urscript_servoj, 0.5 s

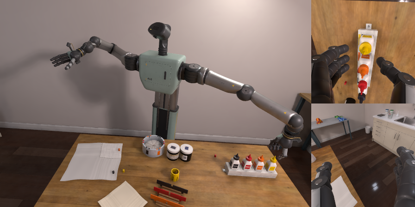R joints 87 125 -57 134 -47 -9 -155, 437 -556 609, 92 -22 -34, -22 -97 3, 126, tips 0 -75 145, 23 74 147, 0 74 147, -23 74 147. L joints 77 81 -130 22 -71 43 -123, 149 857 196, -11 -4 -99, 94 33 -12, 55, tips 0 37 145, 23 -36 147, 0 -36 147, -23 -36 147. Torso joints 830. Base. Camera 1278 462 1007, -81 -33 -49, -40 92 5
servoj([1.5208, 2.1882, -1.0022, 2.3458, -0.8177, -0.1554, -2.6985]) # right
rq_move(0) # right
set_thumb([0.000, -0.075, 0.145]) # right
set_index([0.023, 0.074, 0.147]) # right
set_middle([0.000, 0.074, 0.147]) # right
set_ring([-0.023, 0.074, 0.147]) # right
servoj([1.3507, 1.4216, -2.2628, 0.3795, -1.2345, 0.7438, -2.1535]) # left
rq_move(145) # left
set_thumb([0.000, 0.037, 0.145]) # left
set_index([0.023, -0.036, 0.147]) # left
set_middle([0.000, -0.036, 0.147]) # left
set_ring([-0.023, -0.036, 0.147]) # left
set_torso([0.830])
set_base([0.000, 0.000, 0.0000])

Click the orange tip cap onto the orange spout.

rq_move(0) # left
set_thumb([0.000, 0.076, 0.145]) # left
set_index([0.023, -0.101, 0.130]) # left
set_middle([0.000, -0.074, 0.147]) # left
set_ring([-0.023, -0.100, 0.131]) # left
set_base([0.000, 0.000, 0.0001])
